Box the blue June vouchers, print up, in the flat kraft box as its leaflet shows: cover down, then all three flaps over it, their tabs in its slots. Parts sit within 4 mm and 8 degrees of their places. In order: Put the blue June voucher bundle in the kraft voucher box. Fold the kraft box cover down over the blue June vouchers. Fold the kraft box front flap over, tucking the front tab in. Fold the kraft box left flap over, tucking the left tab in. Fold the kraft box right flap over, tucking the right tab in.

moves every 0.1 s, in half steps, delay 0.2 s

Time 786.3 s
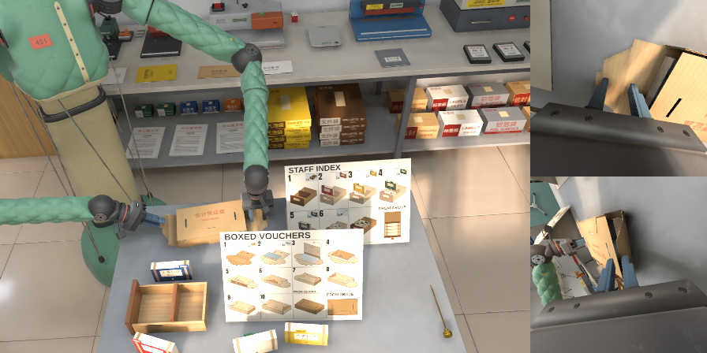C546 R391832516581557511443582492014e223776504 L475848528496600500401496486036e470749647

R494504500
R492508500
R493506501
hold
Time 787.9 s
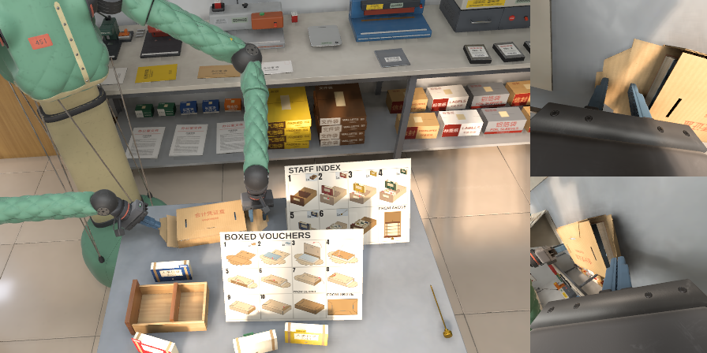C546 R387836516564576509424565490001e227774500 L475848528496600500401496486036e470749647

R492520500495500541500
R493520501494500539500
R494518500495500538500
R494520500495500538500
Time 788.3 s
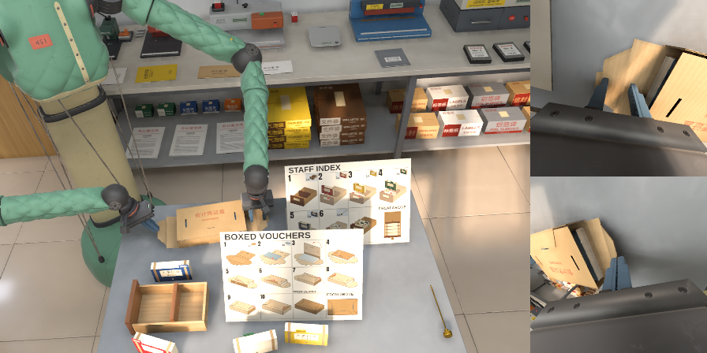C546 R384840515540592505409540488001e239771495 L475848528496600500401496486036e470749647

R496520501495500538500e584490492
R497520500495500541500
R499514501494500537500
R500506500497500523500
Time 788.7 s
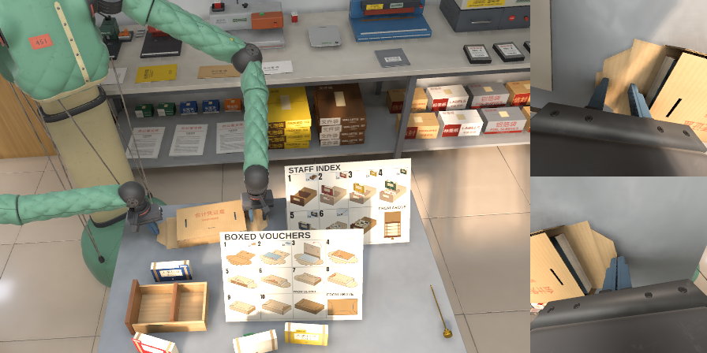C546 R383845515512599502402512487001e253769493 L475848528496600499401496486036e470749647

R500500500498500507513
hold
R497498500
R497500500
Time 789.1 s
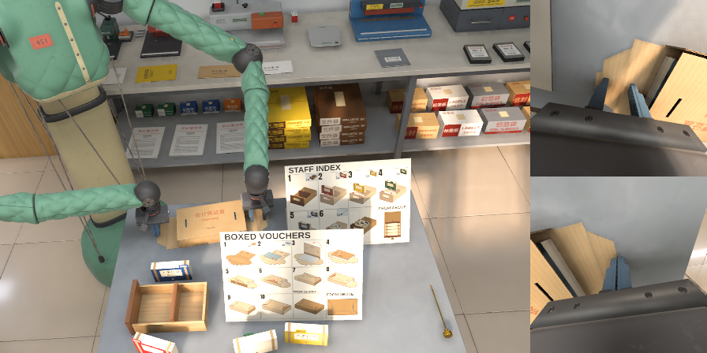C546 R383847515494600499401494486001e264768493 L475848528496600499401496486036e470749647

R497500500501500499500
R494500500502500493500
R490500498502500484500
R490502498503500483500
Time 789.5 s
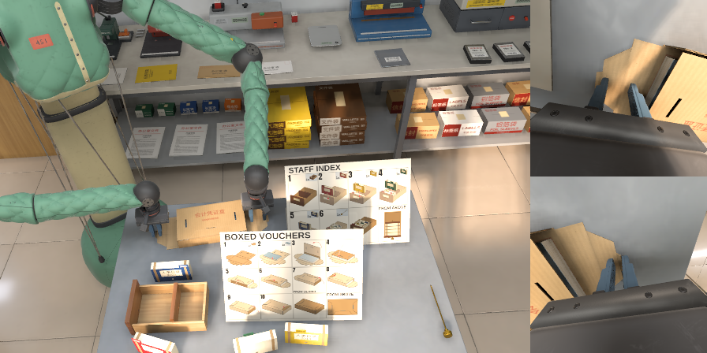C546 R383847515495600499401495486014e264768493 L475848528496600499401496486036e470749647

R494502500502500484500
R503500500
R507498502
R508496503500500508500
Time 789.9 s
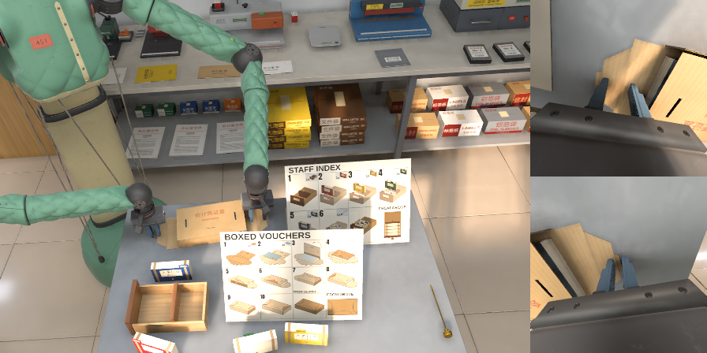C546 R382848515506600501401506486014e256769493 L475848528496600499401496486036e470749647

R506496503498500518500
R506494503497500525500
R507496502495500527500
R508498503497500525500
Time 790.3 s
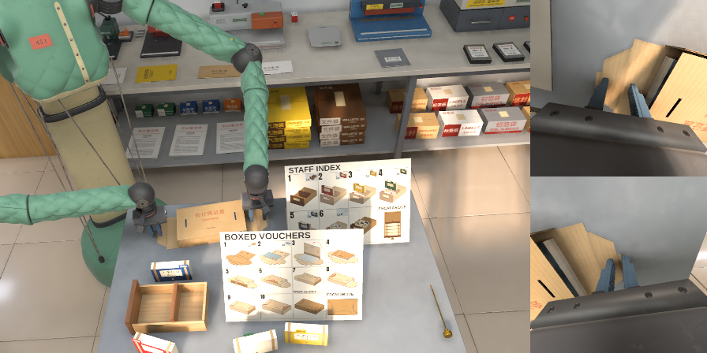C546 R383847515500600500401500487015e261769493 L475848528496600499401496486036e470749647

R508496503498500521500
R508498503
R508500503499500499500
R508502503502500484500
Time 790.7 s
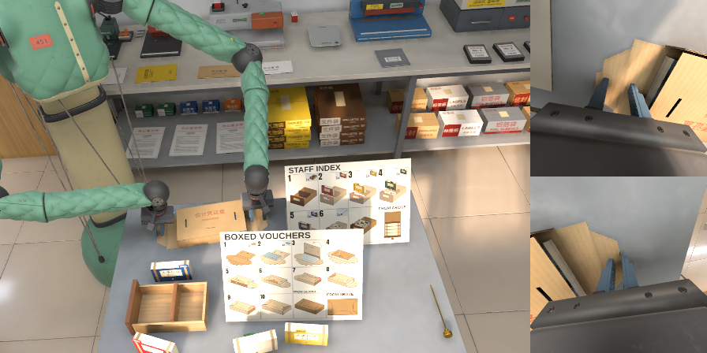C546 R385847515481598498403481487013e273767494 L475848528496600499401496486036e470749647

R507502502505500473500 L494512500
R501502501505500468500 L496502501
R499502501503500469500 L500492503
R497504500502500479500 L523488506
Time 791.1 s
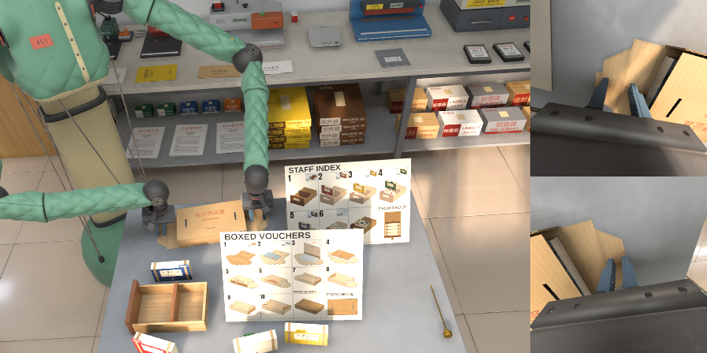C546 R386847516490599499401490487013e270768494 L475848528496600499401496486036e470749647

R497508500 L544490508
R497510500 L535498508
L514506503
L499506499
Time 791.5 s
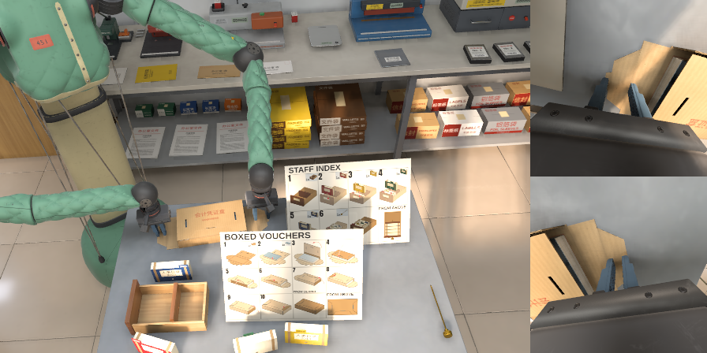C546 R387847516505600501401505486014e261770494 L480847529495600499401495486036e471747648

L496502499
hold
L494500500
hold
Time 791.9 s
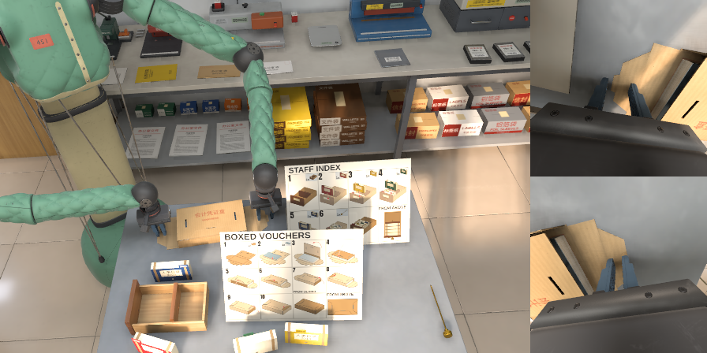C546 R387847516505600501401505486014e261770494 L482848529495600499401495486037e471748648

hold
L492500500
L487500498
L484500498
L484500498
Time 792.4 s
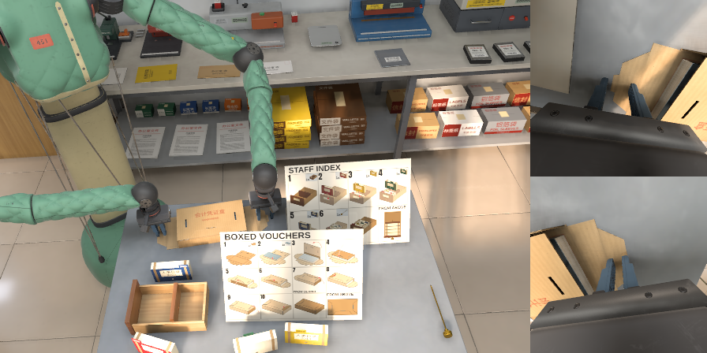C546 R387847516505600501401505486014e261770494 L482848529495600499401495486037e471748648

L487496498
L493492498
L501492501
L507494502
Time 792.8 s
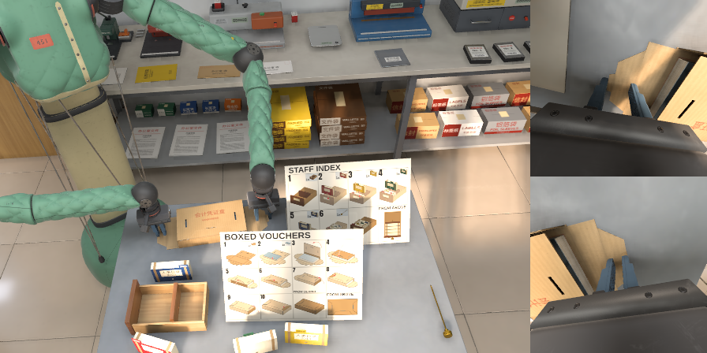C546 R387847516505600501401505486014e261770494 L480848529495600499401495486037e471748648

L507500502
L503502500
L492502500
L486500500
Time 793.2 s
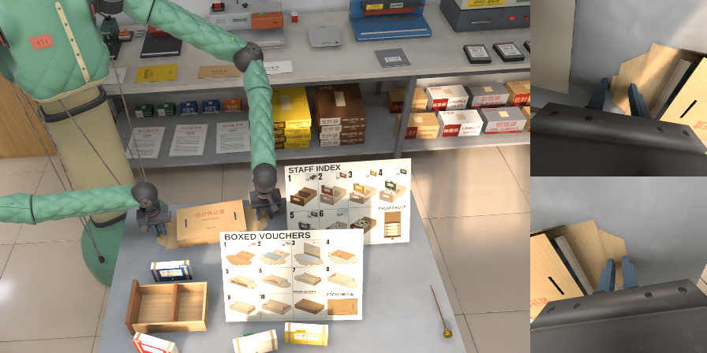C546 R387847516505600501401505486014e261770494 L482848529495600499401495486036e471748648

L484496498
L489490500
L492486500
L490484498
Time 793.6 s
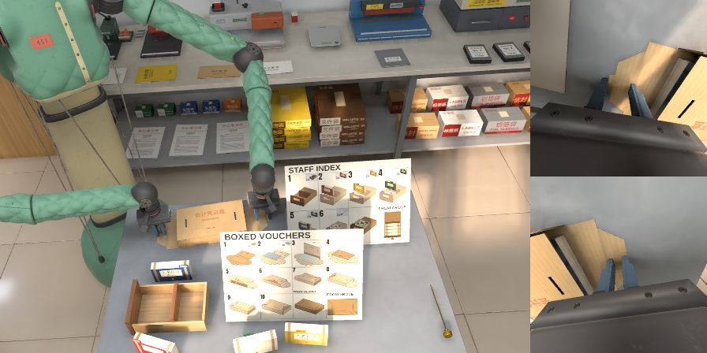C546 R387847516505600501401505486014e261770494 L480848529495600499401495486038e471748648

L489482500
L487482498
L489488500
L490494498
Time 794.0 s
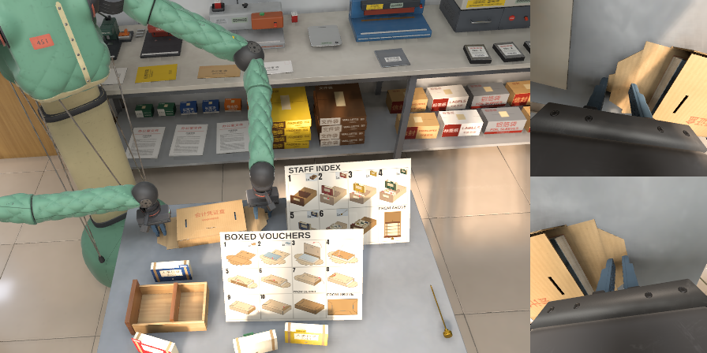C546 R387847516505600501401505486014e261770494 L480845529496600499401495486038e471747649

hold
hold
hold
L492492500
L492488500
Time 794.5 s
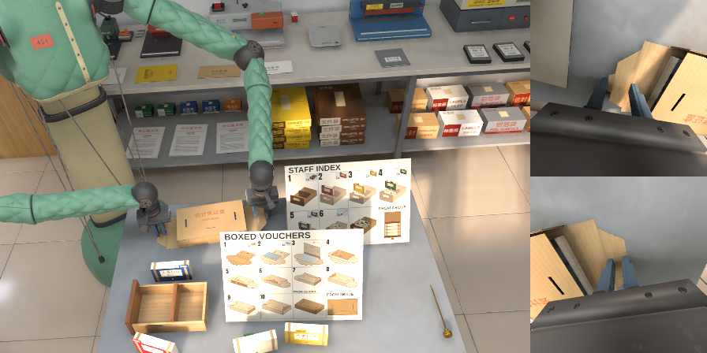C546 R387847516505600501401505486014e261770494 L479844529496600499401496486038e472746649

L492486500
L490484498500500503493
L489482497
L487480498499500504487
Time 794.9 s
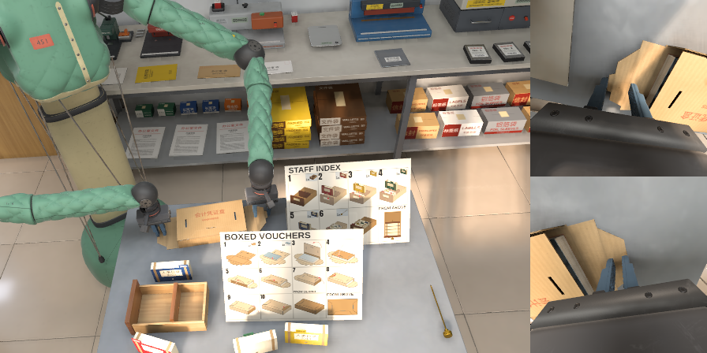C546 R387847516505600501401505487014e261770494 L479842529495600499401495486037e472746649

L489480500498500507500
L489480500498500510494
L489484500498500510500
L489488500498500510496
